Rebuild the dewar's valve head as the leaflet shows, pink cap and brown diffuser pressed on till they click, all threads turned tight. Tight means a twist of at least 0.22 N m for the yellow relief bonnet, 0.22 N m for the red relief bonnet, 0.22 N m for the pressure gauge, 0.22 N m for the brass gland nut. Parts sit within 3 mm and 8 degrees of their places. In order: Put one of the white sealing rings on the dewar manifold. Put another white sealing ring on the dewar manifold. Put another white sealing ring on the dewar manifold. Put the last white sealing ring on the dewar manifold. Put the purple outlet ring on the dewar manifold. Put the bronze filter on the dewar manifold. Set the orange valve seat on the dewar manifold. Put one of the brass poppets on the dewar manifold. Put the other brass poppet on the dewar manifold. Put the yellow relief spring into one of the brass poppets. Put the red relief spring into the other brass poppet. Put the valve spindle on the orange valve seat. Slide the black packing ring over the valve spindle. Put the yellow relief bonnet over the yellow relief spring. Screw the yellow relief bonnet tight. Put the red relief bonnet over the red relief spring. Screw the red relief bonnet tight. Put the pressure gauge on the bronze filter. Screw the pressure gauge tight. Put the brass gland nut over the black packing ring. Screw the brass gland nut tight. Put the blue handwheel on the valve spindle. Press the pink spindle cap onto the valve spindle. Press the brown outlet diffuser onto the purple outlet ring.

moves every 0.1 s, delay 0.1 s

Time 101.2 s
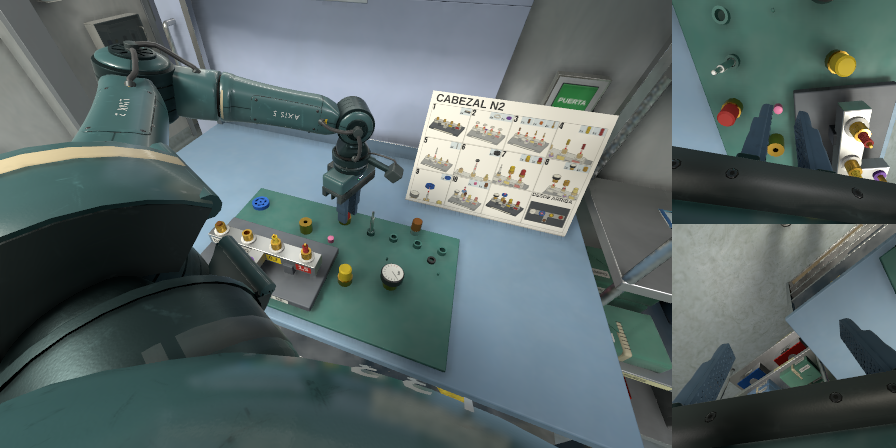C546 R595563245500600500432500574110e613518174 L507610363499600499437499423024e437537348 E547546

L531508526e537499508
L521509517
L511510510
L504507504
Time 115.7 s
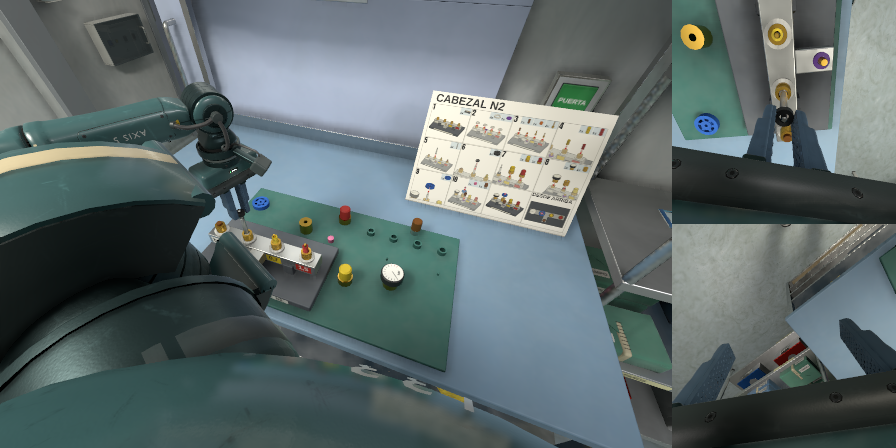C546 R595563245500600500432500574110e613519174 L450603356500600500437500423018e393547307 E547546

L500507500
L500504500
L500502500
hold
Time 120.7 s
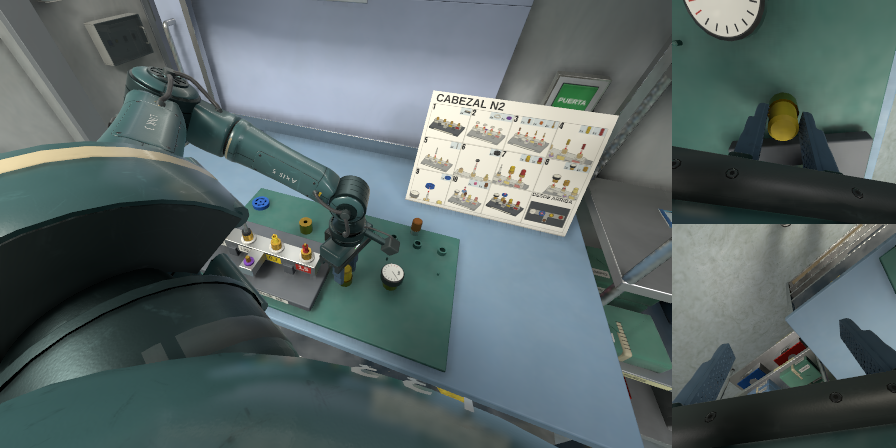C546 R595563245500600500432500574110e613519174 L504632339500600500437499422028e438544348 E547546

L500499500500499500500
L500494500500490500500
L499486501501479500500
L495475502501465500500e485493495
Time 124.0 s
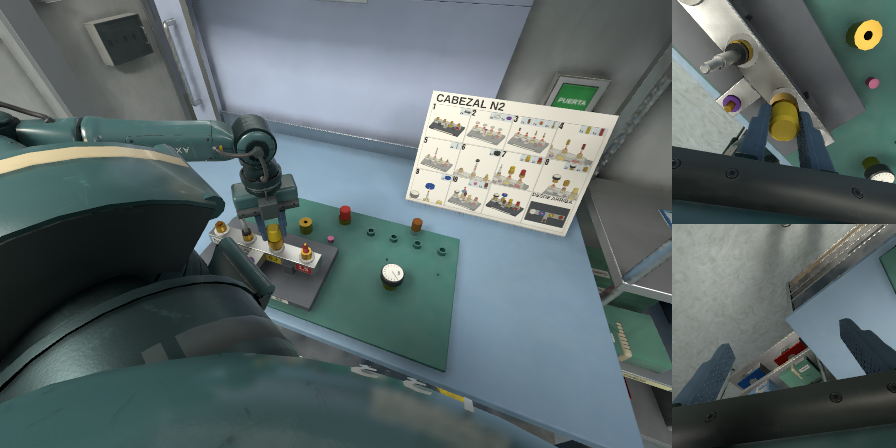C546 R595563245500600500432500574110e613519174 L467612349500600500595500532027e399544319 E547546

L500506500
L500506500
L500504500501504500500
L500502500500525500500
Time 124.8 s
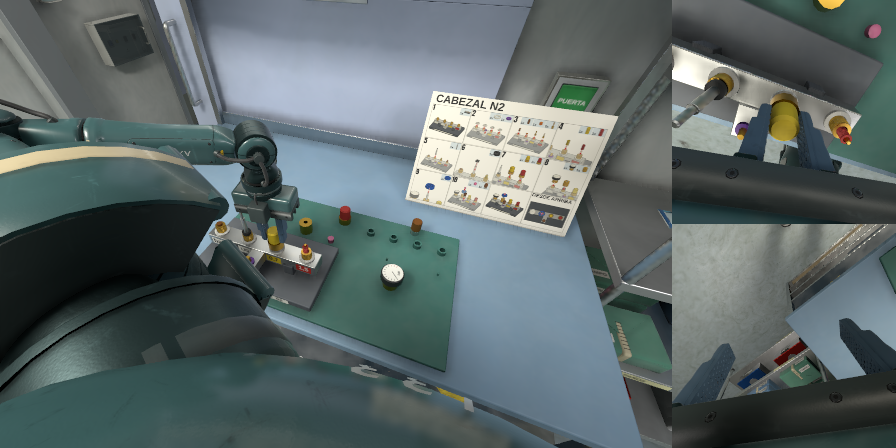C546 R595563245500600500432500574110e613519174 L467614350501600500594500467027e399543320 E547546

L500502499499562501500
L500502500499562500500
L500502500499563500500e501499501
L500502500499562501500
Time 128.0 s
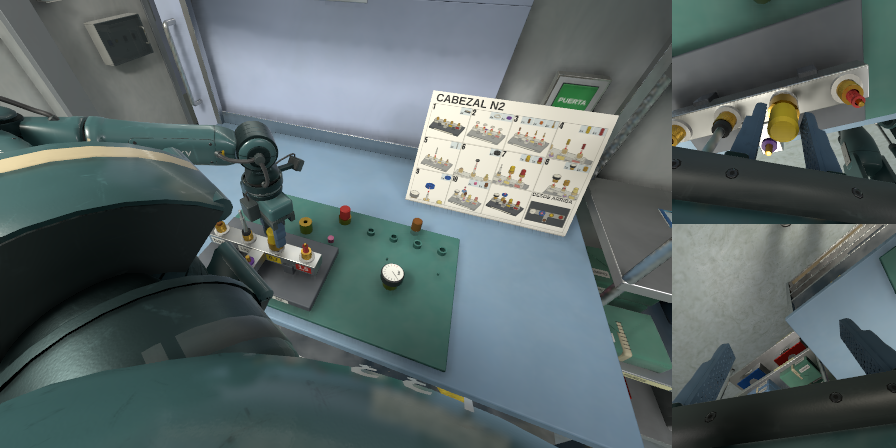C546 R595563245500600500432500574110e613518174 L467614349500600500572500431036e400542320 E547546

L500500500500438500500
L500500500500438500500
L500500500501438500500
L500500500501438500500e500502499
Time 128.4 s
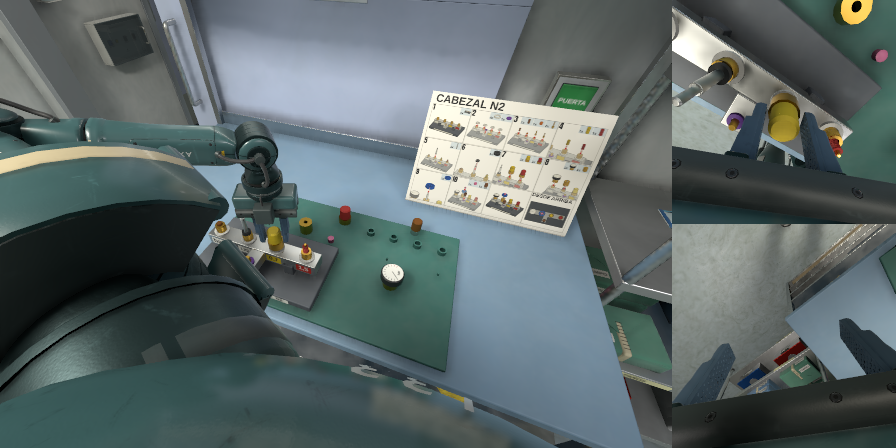C546 R595563245500600500432500574110e613519174 L467614349500600500599500512036e400543320 E547546

L500500500501438500500
L500500500501438500500e500504499
L500500500500438500500
L500500500500438500500
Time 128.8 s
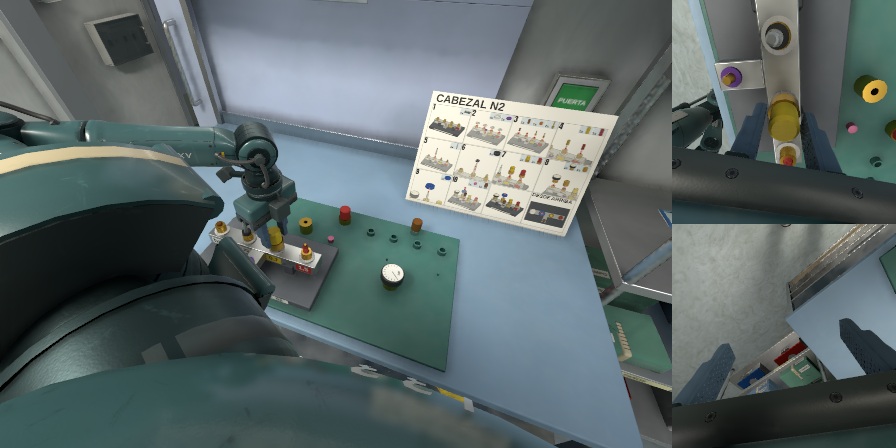C546 R595563245500600500432500574110e613519174 L467614349500600500552500585036e399544320 E547546

L500500500500446500480e499502499
L500500500500487500500
L500500500500533500500
L500500500500557500500e500499500
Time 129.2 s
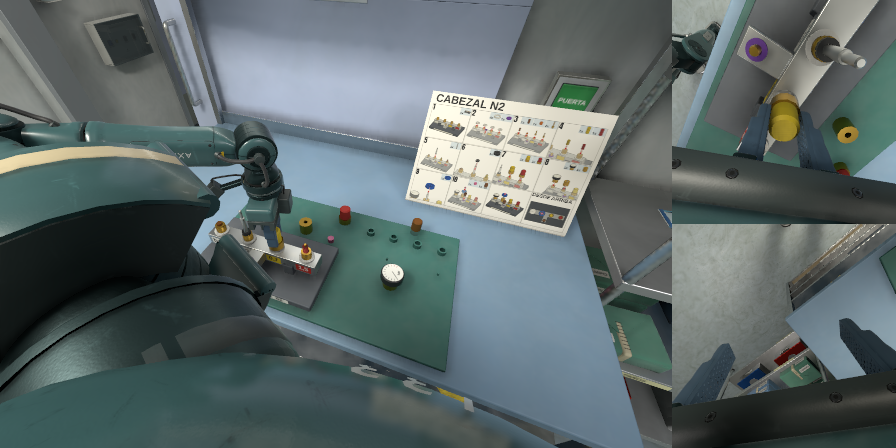C546 R595563245500600500432500574110e613519174 L467614349500600500512500599028e399545320 E547546

L500500500499562500500
L500500500499562500500
L500500500499562500500e501499501
L500500500499562501500
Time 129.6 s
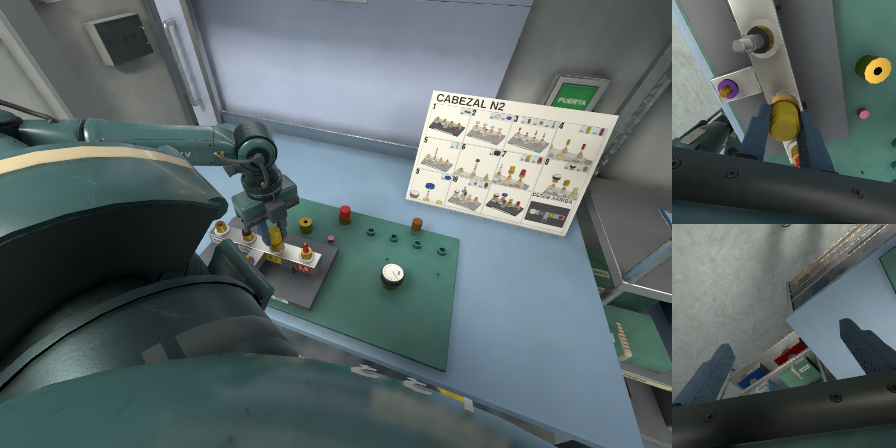C546 R595563245500600500432500574110e613518174 L467614349501600500584499554027e399543320 E547546

L500500500499562501500
L500500500499561501500e502499502
L500500500499562501500
L500500500499562501500
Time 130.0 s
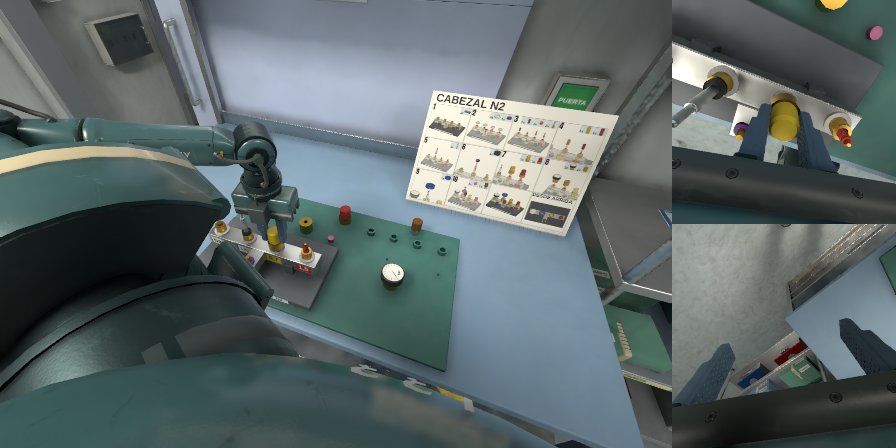C546 R595563245500600500432500574110e613519174 L467614349501600501595499469027e399543320 E547546

L501500500499562501500e503500503
L501500500499562501500
L501500500499562501500
L501500500499562500500
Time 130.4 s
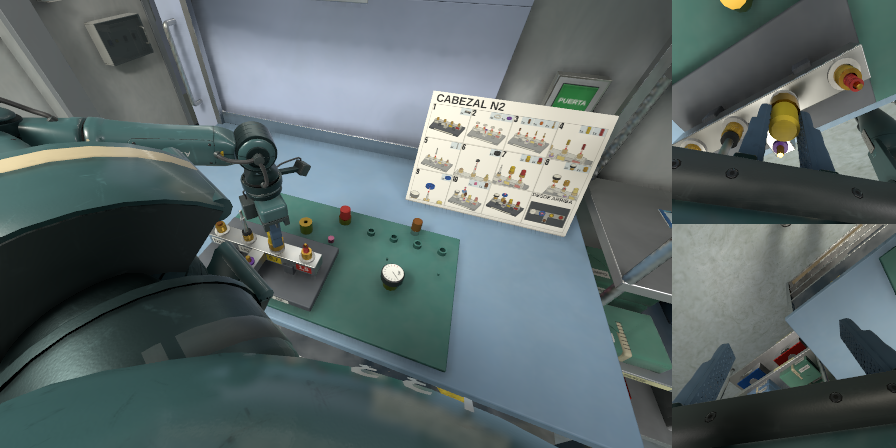C546 R595563245500600500432500574110e613519174 L467614349500600500536500407027e400543320 E547546

L501500500499563500500e501499501
L501500500499562500500
L501500499499562500500
L501500499499562500500e502500501
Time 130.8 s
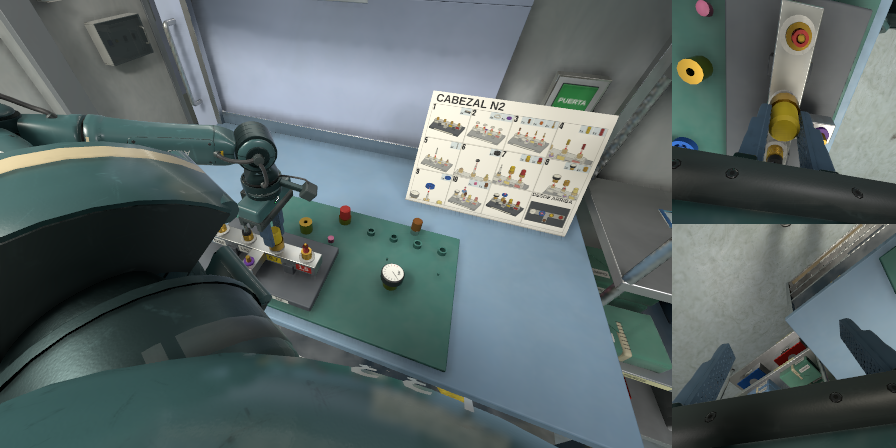C546 R595563245500600500432500574110e613519174 L467614350500600501449501414027e400541320 E547546

L501500499499562501500
L501500499499562501500
L501500499498562501500e502500502
L501500499498562501500
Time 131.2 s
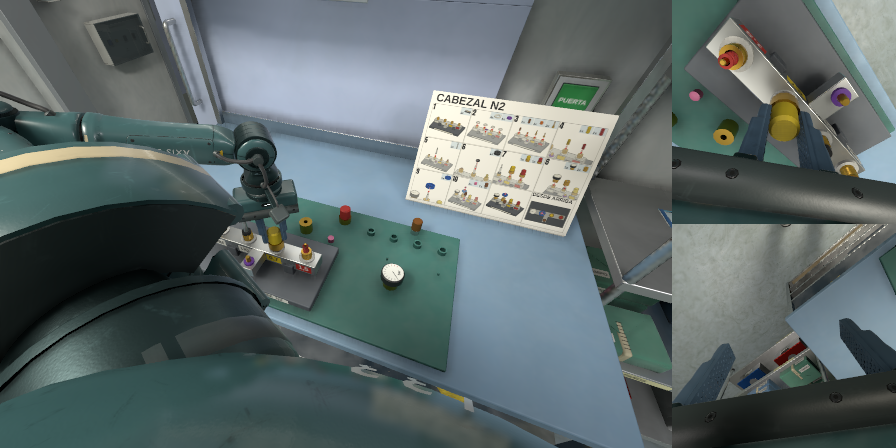C546 R595563245500600500432500574110e613518174 L467614350501600501401501485027e400540320 E547546

L500500499499562501500
L500500499499562501500e502500501
L500500499499558501500
L500500499499538501500
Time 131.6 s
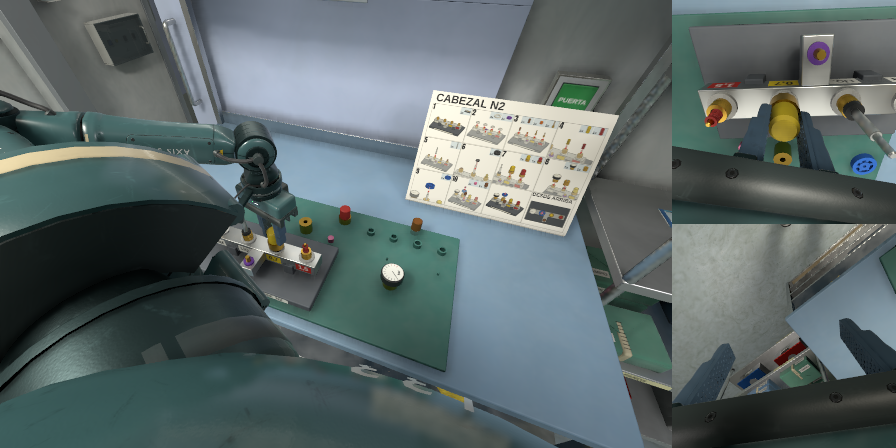C546 R595563245500600500432500574110e613518174 L467614350501600500426500567027e400540320 E547546

hold
hold
L500500499500500501500
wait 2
L500500499500476501510
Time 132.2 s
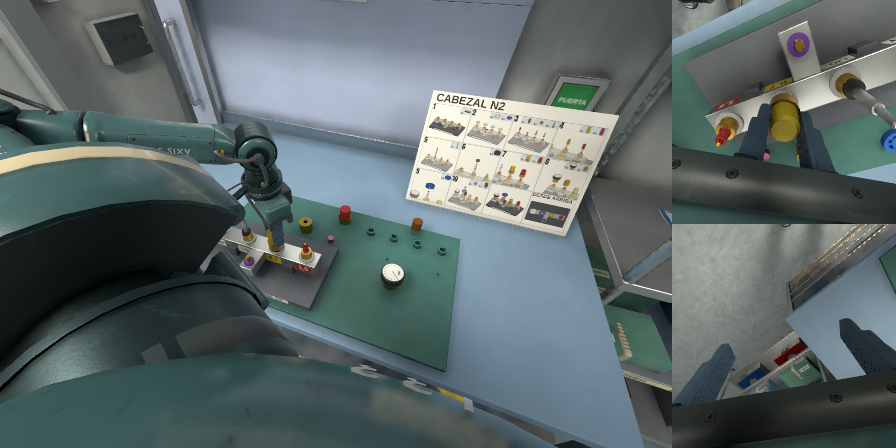C546 R595563245500600500432500574110e613518174 L467614349501600500443500582027e400540321 E547546

L500500499500451501509
L500500500501439501500e501502500
L500500501501438500500
L500500500501438500500
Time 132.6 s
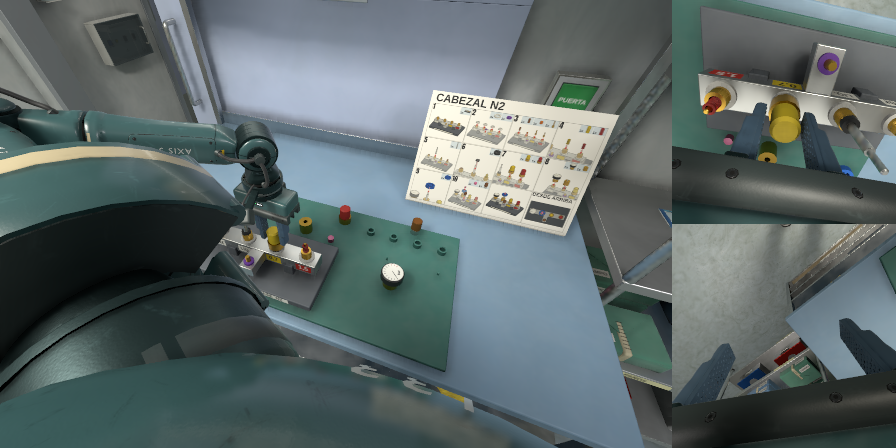C546 R595563245500600500432500574110e613518174 L467614349500600500405500530036e400540321 E547546

L500500500500437500500e500502499
L500500500501438500500
L500500500501438500500
Re501500500 L500500500501438500500e500503499
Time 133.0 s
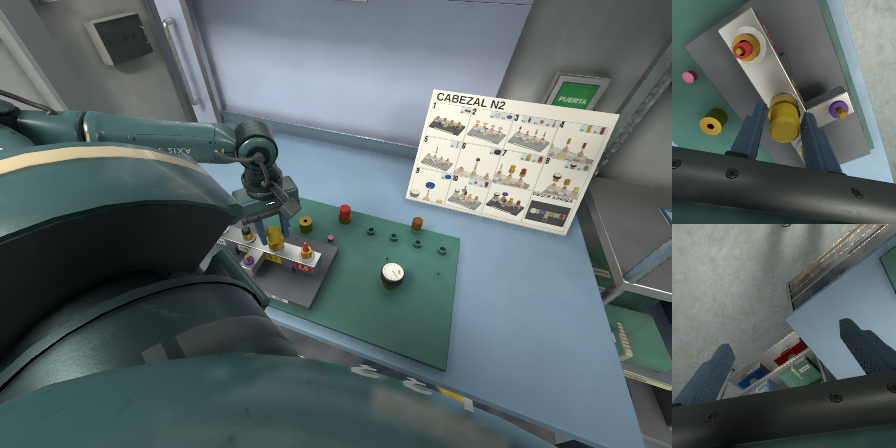C546 R595563245500600500432500574110e613518174 L467614349500600500417500444036e400541321 E547546

L500500500500438500500
L500500501501438500500
L499501500501438500500
L500500500501438500500e499504498
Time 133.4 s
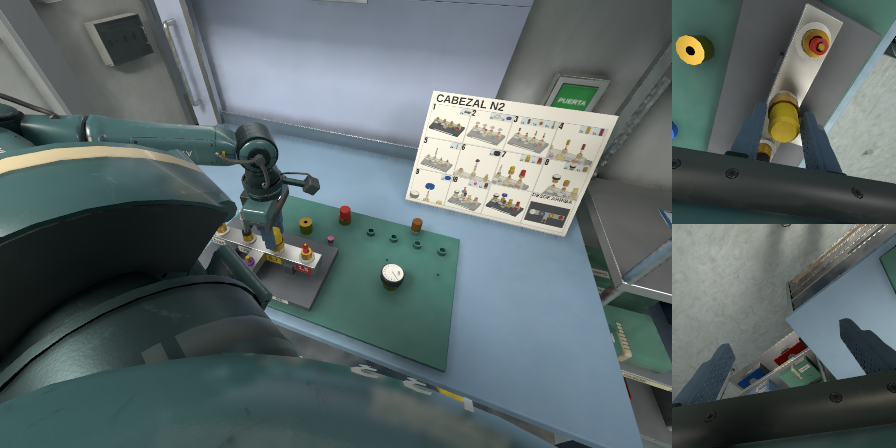C546 R595563245500600500432500574110e613519174 L467615349500600500491500400036e400542321 E547546

L500500500501438500500
L500500500501438500500
L500500500500438500500
L500500500500438500500e500504499
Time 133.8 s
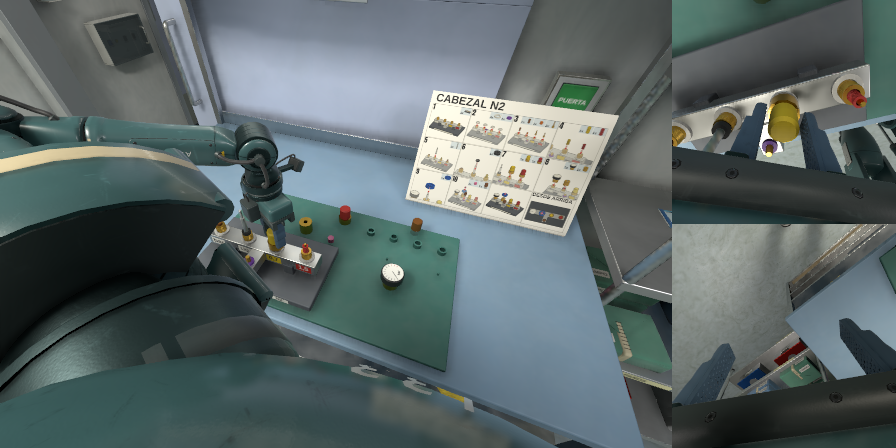C546 R595563245500600500432500574110e613519174 L467614349500600500572500431036e400542320 E547546

L500500500501438500500
L500500500501438500500
L500500500501438500500
L500500500501438500500e500503499
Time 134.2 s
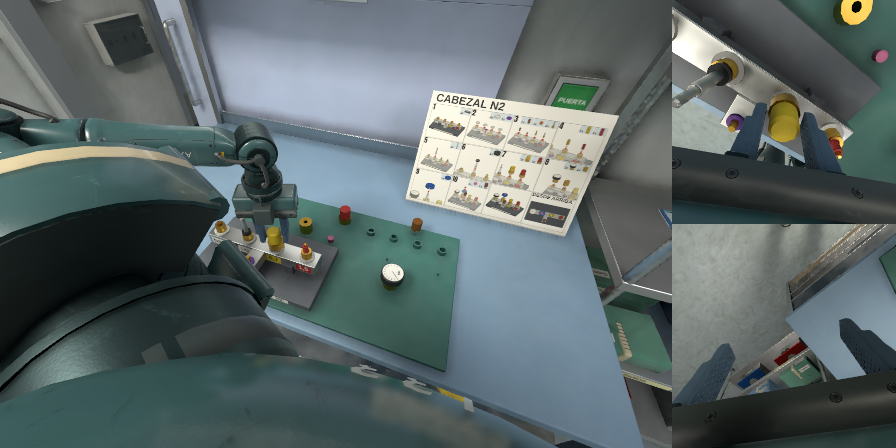C546 R595563245500600500432500574110e613519174 L467615349500600500599500512036e400543320 E547546

L500500500501438500500
L500500500500438500500
L500500500500438500500e500501500
L500500500500438500500
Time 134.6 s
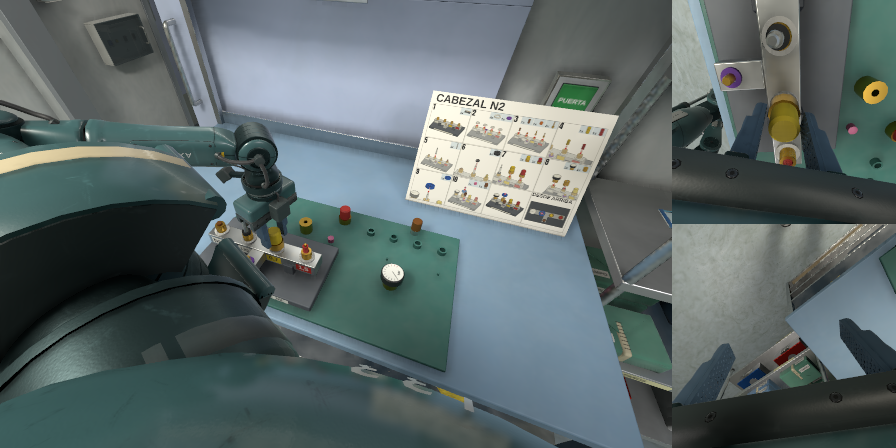C546 R595563245500600500432500574110e613519174 L467615349500600500552500585036e400544320 E547546

L500500500501446500480
L500500500500488500500e501503500
L501500500500533500500
L501500500499557500500
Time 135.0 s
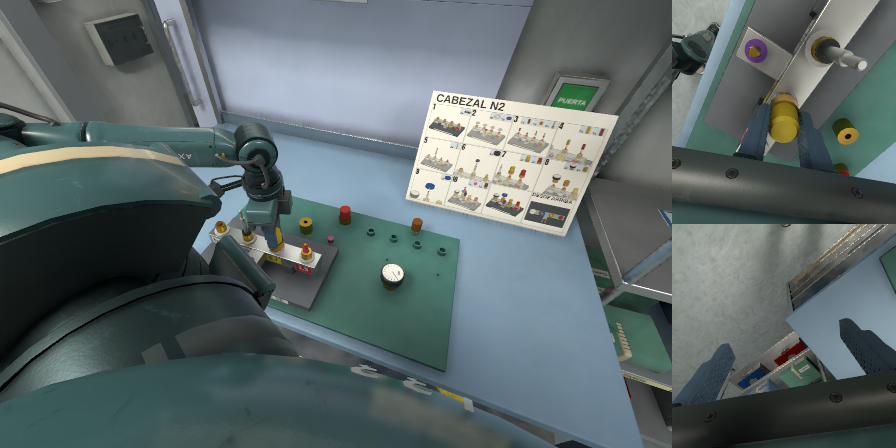C546 R595563245500600500432500574110e613519174 L467615349500600500512500599028e399544320 E547546

L501500500499562500500
L501500499499562500500e500500500
L501500499499563500500
L500500499499562500500
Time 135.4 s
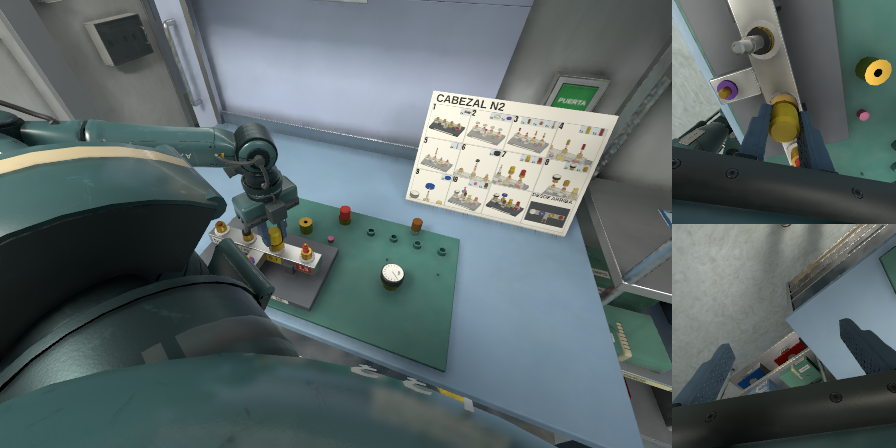C546 R595563245500600500432500574110e613519174 L467615349500600501584499554027e400544320 E547546

L500500499498562501500e501498502
L500500499498562501500
L500500499499562501500
L500500499499563501500e501500501
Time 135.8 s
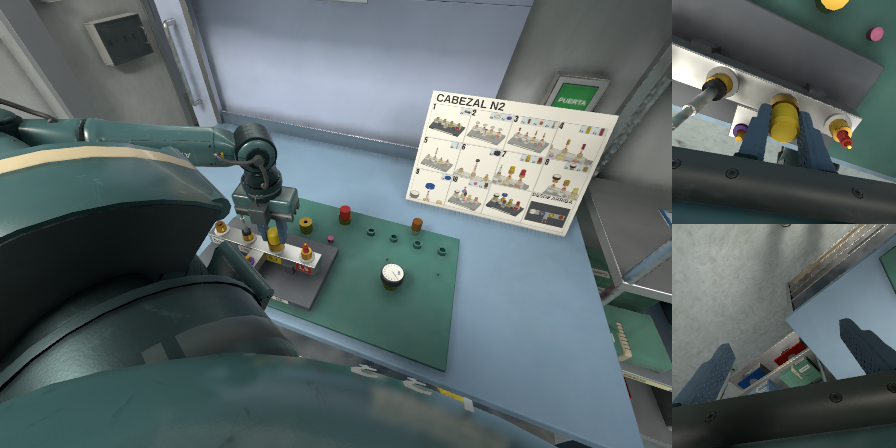C546 R595563245500600500432500574110e613519174 L467615349501600501595499468027e399543320 E547546

L500500499499562501500
L500500499499562501500
L500500499499562501500
L500500499499562501500e502499502
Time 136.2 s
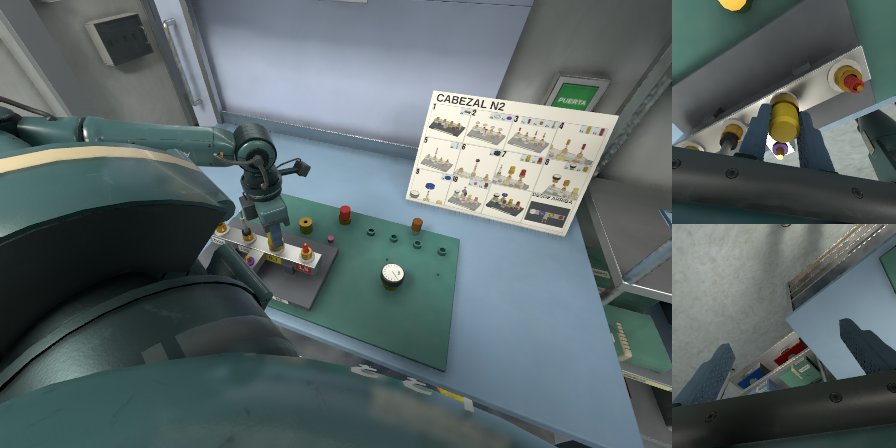C546 R595563245500600500432500574110e613519174 L467615349501600501535500406027e399542320 E547546

L500500500499562501500
L500500500499562501500e502501502
L500500500499562501500
L500500500499562501500
